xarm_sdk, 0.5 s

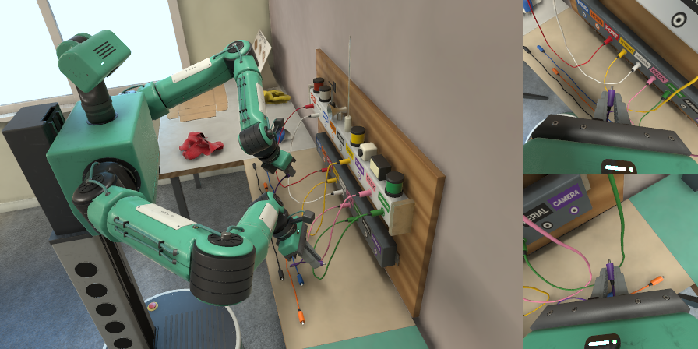R 550 -281 105, 54 -21 -82, -35 -94 0, 12. L 542 -11 222, 46 34 -82, 59 -81 0, 12. Base. Camera 374 -1021 913, 7 83 -56, 98 -15 -10
right.set_servo_cartesian([549.6, -281.1, 104.7, 179.8, -35.2, -20.5])
right.set_gripper_position(96)
left.set_servo_cartesian([542.2, -10.7, 222.1, -179.9, -35.0, 36.1])
left.set_gripper_position(95)
base.move(0.0, 0.0, 0.0)

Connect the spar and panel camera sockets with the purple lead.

right.set_servo_cartesian([609.9, -280.4, 105.4, 179.8, -35.0, -0.8])
right.set_gripper_position(0)
left.set_servo_cartesian([584.5, -90.1, 262.9, -180.3, -35.0, 19.1])
left.set_gripper_position(3)
base.move(0.1, 0.0, 0.0)
